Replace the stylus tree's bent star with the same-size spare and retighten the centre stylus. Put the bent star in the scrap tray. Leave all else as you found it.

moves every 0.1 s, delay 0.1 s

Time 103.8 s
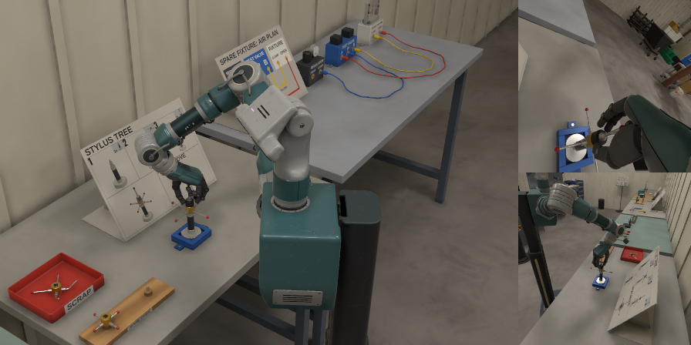C533 R447794673500600500594500535021t515528624i524564626m506564625r490540566l478539560e492705674

Rt501511496i499498498m500498498r500500497l501500497
Rt501512496i499495498m500495498r500500497l501500497
R502499498500500500500t501511497i500494499m500494498r500500497l501500497
Rr500500497
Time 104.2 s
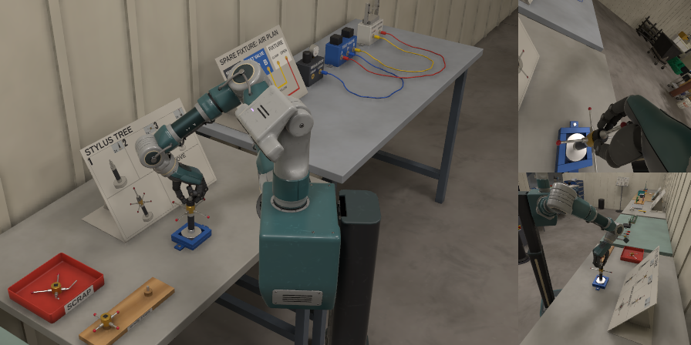C533 R447794673500600500592500540017t516532623i523564625m506565625r490540564l479539557e492704674

R501499499500507500500r500500497l500500498
R501500499500519500500t500511497i499494498m499494498r500500497l500500498
R501500499501534500500t500507499i499497499m499496499l500500498
R502500499501548500500r500501497l500501498
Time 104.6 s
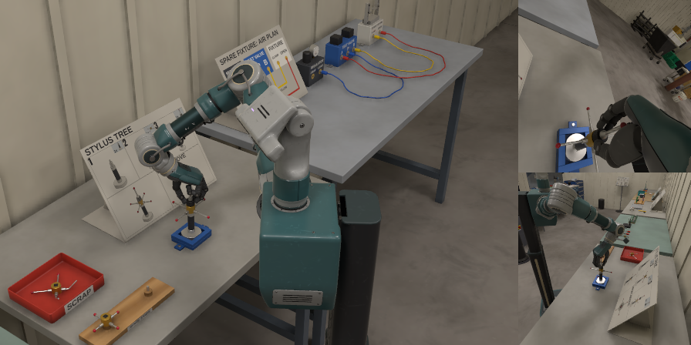C533 R447794673500600500595500530017t515532623i524562625m506564625r490540560l479539554e492705674

R502500499501556501500t501509498
R502500499500558501500t502510497i499496499m500495498l500501499
R502500498500558500500t502512497r500501499l500501499e524522511
R502500498500557500500t502512496i499495499m500494498
